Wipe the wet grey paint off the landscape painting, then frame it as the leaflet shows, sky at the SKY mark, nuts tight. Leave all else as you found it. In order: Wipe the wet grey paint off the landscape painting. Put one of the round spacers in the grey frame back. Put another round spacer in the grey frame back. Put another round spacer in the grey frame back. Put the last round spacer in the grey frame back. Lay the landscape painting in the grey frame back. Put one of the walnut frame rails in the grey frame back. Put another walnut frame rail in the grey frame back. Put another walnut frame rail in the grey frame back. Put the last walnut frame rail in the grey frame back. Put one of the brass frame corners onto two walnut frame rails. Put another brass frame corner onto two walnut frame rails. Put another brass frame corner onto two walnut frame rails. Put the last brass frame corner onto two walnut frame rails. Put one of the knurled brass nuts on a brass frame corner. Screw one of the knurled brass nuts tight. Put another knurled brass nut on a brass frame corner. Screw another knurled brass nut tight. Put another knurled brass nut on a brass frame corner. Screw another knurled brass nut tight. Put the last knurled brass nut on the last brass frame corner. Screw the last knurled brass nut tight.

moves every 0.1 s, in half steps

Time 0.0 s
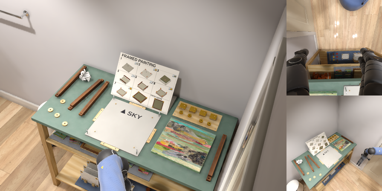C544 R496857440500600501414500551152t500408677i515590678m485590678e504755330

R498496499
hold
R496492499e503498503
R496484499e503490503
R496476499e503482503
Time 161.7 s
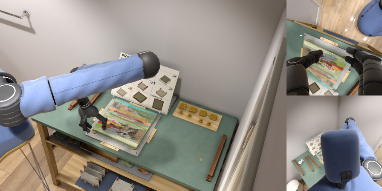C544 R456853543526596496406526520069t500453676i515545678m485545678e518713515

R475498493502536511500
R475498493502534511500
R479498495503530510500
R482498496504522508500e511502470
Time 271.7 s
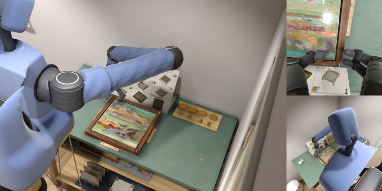C544 R477872621500600501409500541048t500464659i515535661m485535661e551740562

R586466444500488500500e560464420
R599470437498484499500e565462406
R605474438498480499500e561470401
R612480447498470499500e554470402
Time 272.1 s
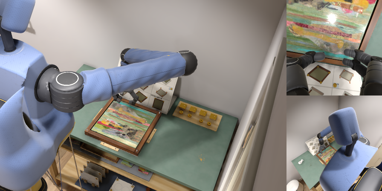C544 R498867609500600501404500529049t500463659i515535661m485535661e564732544

R617488457498462499500e546474406
R620494466500454500500e540472410
R622496473500448500500
R623498478498442499500
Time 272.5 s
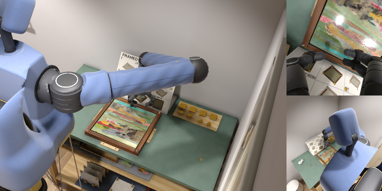C544 R524866602499600500400499494049t500463659i515535661m485535661e573726525

R624494485501438498500
R625498489501434498500e514478454
R624496497501434498500e510476472
R617496505501438498500e507496479
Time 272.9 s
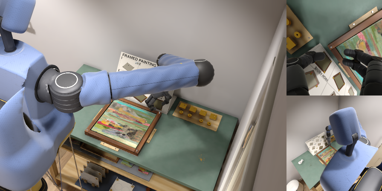C544 R551866601499600500414500449049t500463659i515535661m485535661e577721515

R603496509501444498500e505514479
R580496509501458498500
R556496509501470498500
R537496509501480498500
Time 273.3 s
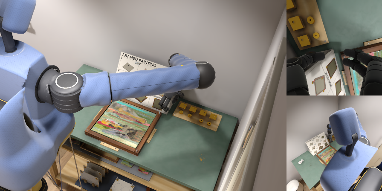C544 R567866604499600500432500427049t500463659i515535661m485535661e577722512

R527496507501486498500
R531496509501486498500
R540498512501484498500
R553504525500480500500
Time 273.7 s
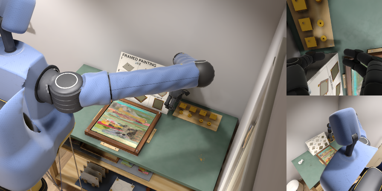C544 R575866606500600500441500420049t500463659i515535661m485535661e577722513

R561508537500478500500
R560512547501480498500
R555516549501484498500
R543516545501488498500e477516564
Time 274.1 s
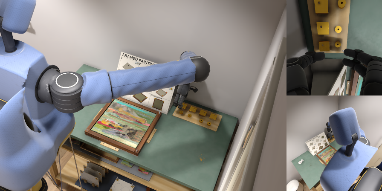C544 R588870616499600500452499412049t500463659i515535661m485535661e574724523

R535512540501492498500e477514560
R525508530501494498500e481520546
R518510521501496498500e487536531
R511512512e491540518
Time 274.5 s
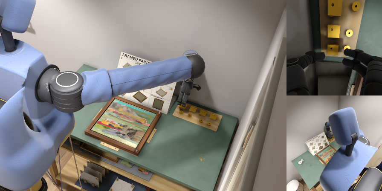C544 R593873622499600499456499410049t500463659i515535661m485535661e570727532

R506514506503498499500e494536511
R499510502
hold
hold
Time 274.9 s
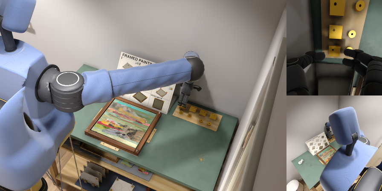C544 R594875623500600500457500410049t500463659i515535661m485535661e570730532

R496496499
hold
hold
R496510499
R492524499
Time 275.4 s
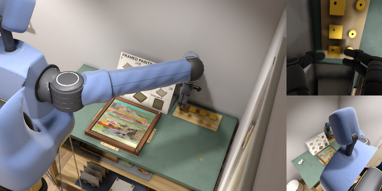C544 R594877623500600500457500410049t500463659i515535661m485535661e570731532

R489530500
R489528500
R492522499
R494518498
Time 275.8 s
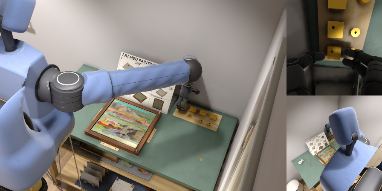C544 R593882623500600500457500410049t500463659i515535661m485535661e569735534

R496516499
R496514499
R496506499
R498500499
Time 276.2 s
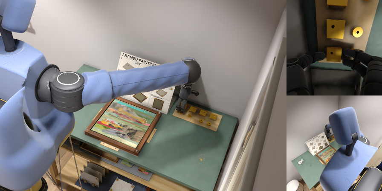C544 R592886623500600500457500410049t500463659i515535661m485535661e568737535

hold
Rt500504499i500496499m500496499
Rt500512499i500488499m500489499
Rt500502500i500499500m500499500
R496496499498500499500t500504500i500498500m500498500
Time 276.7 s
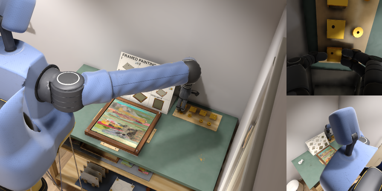C544 R593886623500600500457500410037t500470659i515529660m485529660e568737535

Rt500501499i500499499m500499499
Rt500503499i500496499m500496499
hold
Rt500502499
R498496499
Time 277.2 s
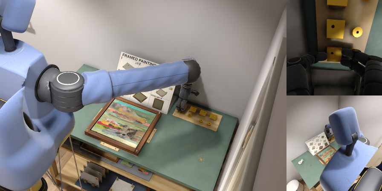C544 R592886623500600500457500410036t500470658i515528660m485529660e568737536

R498490499t500503499
R498482499
R498476499
R496476499i500498499
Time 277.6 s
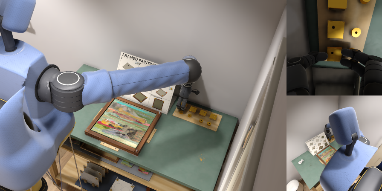C544 R593883623500600500457500410035t500471658i515528660m485528660e568736535

R496484499t500503499
Rm500498499
hold
hold
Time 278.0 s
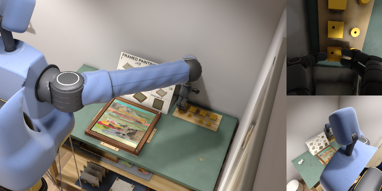C544 R593882623500600500457500410035t500471659i515528660m485528660e568735534

R493480495
R489462490501504498500
R479452476501512498500
R465454460500520500500
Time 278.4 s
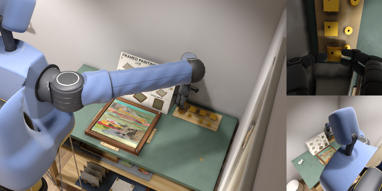C544 R590875620501600500451500413035t500471659i515528660m485528660e571731530

R447454441499530502500
R433454425499538502500e527478425
R433464425500538500500e523488423
R442476437500534500500e516500442
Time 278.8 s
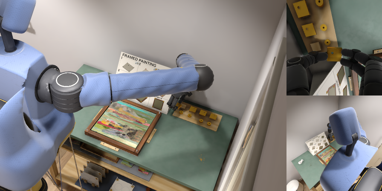C544 R578868606501600501431501428035t500471659i515528660m485528660e577727513

R457490455499524502500e509506463
R469496468497518503500
R467498463497520501500
R454498450499526502500
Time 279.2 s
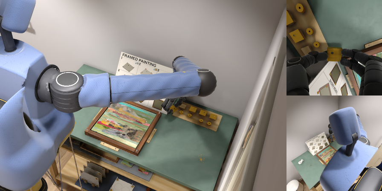C544 R572867599501600500422500438035t500471659i515528660m485528660e579727505

R447496441500528500500
R449496441500528500500
R459496456500522500500e504504472
R469496468499518502500e502500482
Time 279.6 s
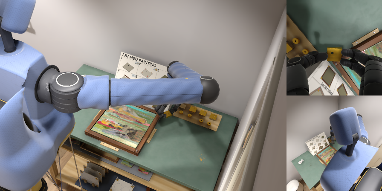C544 R561867587501600500411501455035t500471659i515528660m485528660e580728495

R464496464499520502500
R454498450499526502500
R447498441500530500500
R449496441500528500500
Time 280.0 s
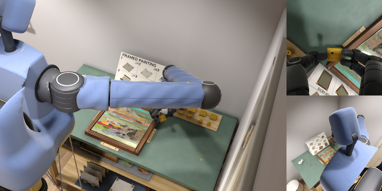C544 R553867576501600500404501473035t500471659i515528660m485528660e581729487

R459496456500522500500
R469496468499518502500
R466498465497520501500e501502479
R455498452497524501500e502498471
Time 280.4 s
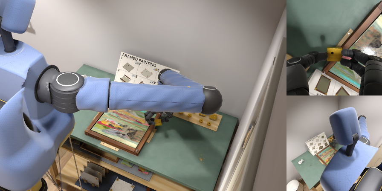C544 R545867568500600500401500488035t500471659i515528660m485528660e582730482

R454496450500524500500
R459496454500522500500
R467498463500518500500
R474498472500514500500
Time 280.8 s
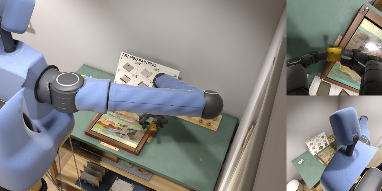C544 R538867559501600500400501503035t500471659i515528660m485528660e582730476

R475496476499514502500
R471496473499516502500
R459496456500522500500
R447494441500530500500e498500463
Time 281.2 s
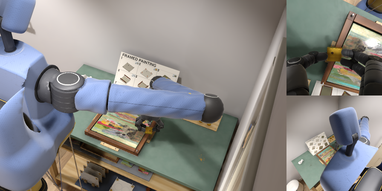C544 R531867552500600500401500517035t500471659i515528660m485528660e581731471

R442492437500532500500
R446492443500530500500
R455494452498524499500
R463496461497520501500
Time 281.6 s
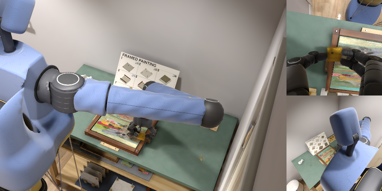C544 R522866540501600500407501537035t500471659i515528660m485528660e581732466

R471500473499516502500
R480506478500510500500
R488512487500506500500
R492516493
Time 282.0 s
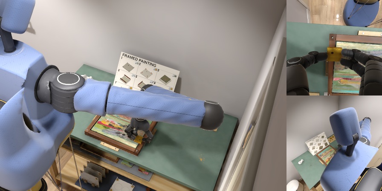C544 R519869537500600500410500543035t500471659i515528660m485528660e581733464

R495510496
hold
hold
hold
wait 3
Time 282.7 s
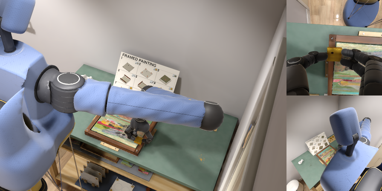C544 R518870536500600500410500543035t500471659i515528660m485528660e581734464

R492506487502500501500
R488516474501500503500
R484520467503500503500
R486520467502500505500
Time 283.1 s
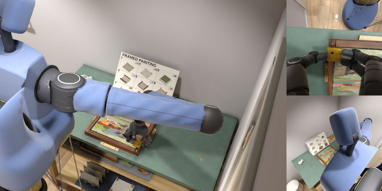C544 R516873531498600501410498543035t500471659i515528660m485528660e580735460

R487518472e496498469
R490516480501500503500e495500477
R491514488e499500485
R496514494
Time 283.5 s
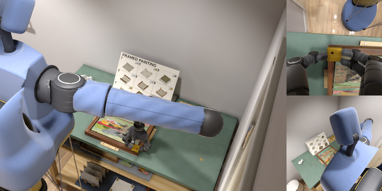C544 R515877528496600501410496543035t500471659i515528660m485528660e580736457

R498508499
R497504501
R496500499
R495500496
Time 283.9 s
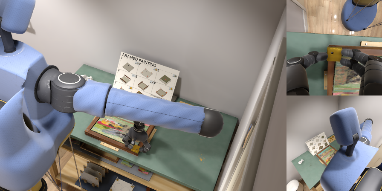C544 R515879528496600502410496543035t500471659i515528660m485528660e580736457

R497500497
R499500497
R500500500
R499502502
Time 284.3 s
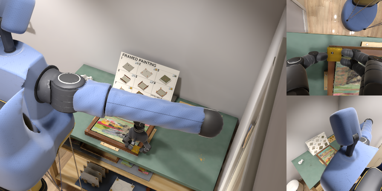C544 R515880528496600502410496543035t500471659i515528660m485528660e580737457

hold
R496500499
hold
hold
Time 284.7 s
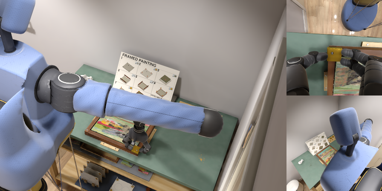C544 R515880528496600501410496543035t500471659i515528660m485528660e580737457

hold
R496502501
R496506501i500498500m500499500
Rt500501500i500499500
Rt500499500i500501500m500501500
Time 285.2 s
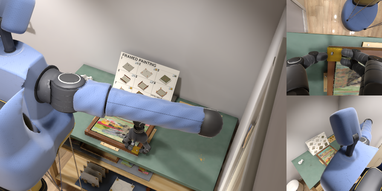C544 R515881528496600501410496543035t500471659i515528660m485528660e580738458

Rt500497500i500502500m500502500
Rt500496500i500504500m500504500
R498498499t500494501i500506501m500506501
hold
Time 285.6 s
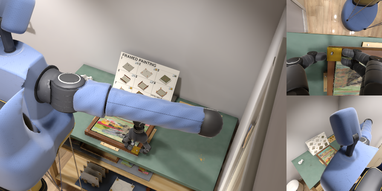C544 R515881528496600502410496543042t500467659i515532660m485532660e580737458

hold
R498494499
R499476502500502500500
R504458506500504500500
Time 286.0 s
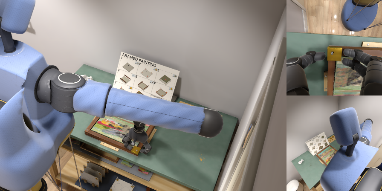C544 R515880528496600502410496544048t500464660i515534661m485534661e580737457

R517450517500510500500
R534452531500518500500
R557456554499528497500
R574462567499534497500e503480516
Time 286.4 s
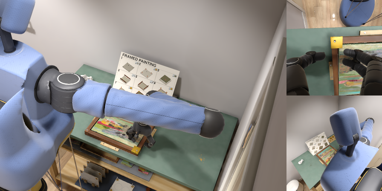C544 R521871533496600502415495552048t500464660i515534661m485534661e580733455

R576470572498536499500e505482523
R568480565498534499500e505490523
R549490547499526497500e504498518
R535494534501518498500e502498511
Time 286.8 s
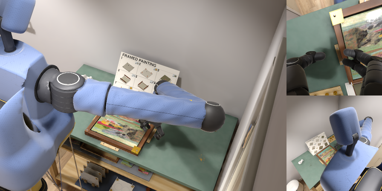C544 R537866548497600502431497573048t500464660i515534661m485534661e581730460

R532496528501516498500e502498513
R539496535501518498500e502498518
R551498548499524497500e504498529
R560498558499530497500e504500536
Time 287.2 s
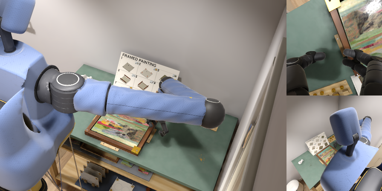C544 R546866556498600502442497581048t500464660i515534661m485534661e581730465

R553496553500528500500e502498535
R539496539501520498500e501500526
R532494528501516498500
R532496528501516498500
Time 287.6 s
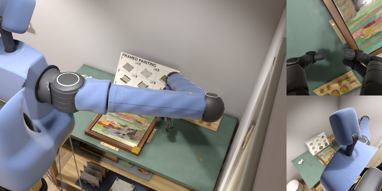C544 R556866565499600502457497590048t500464660i515534661m485534661e582730471

R545496541501522498500
R557498554499530497500
R557498554498528499500
R545496546500522500500
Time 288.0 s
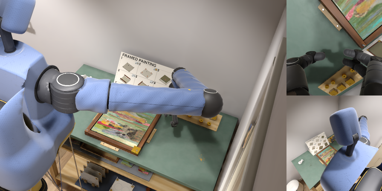C544 R567866575499600501474498596048t500464660i515534661m485535661e582731479

R535496532501518498500
R529494527501516498500e499502527
R540494537501520498500e498502542
R552496550501526498500e497502550
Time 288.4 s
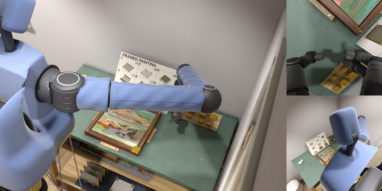C544 R575866583499600501487498599048t500464660i515534661m485534661e581731485

R552498550501526498500
R545496541499522497500
R532494530499516497500
R522496523501512498500
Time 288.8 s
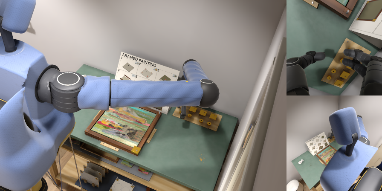C544 R585866592500600501503499600048t500464660i515534661m485535661e580732494

R522496521501512498500
R531498526500516500500
R547502542500522500500
R558508557500528500500e485514571
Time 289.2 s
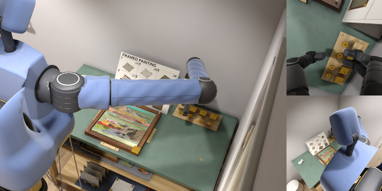C544 R592866598500600501515499599048t500464660i515534661m485534661e579734501

R561514560499530497500
R557514554499528497500
R548514545501524498500
R540510536501520498500
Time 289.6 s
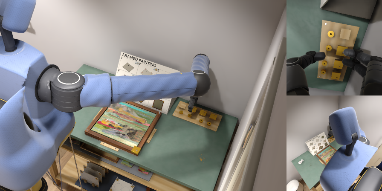C544 R605870610499600500535500594048t500464660i515534661m485535661e575737515

R529510525501516498500
R520512520501512498500
R511512512
R504514508501504498500
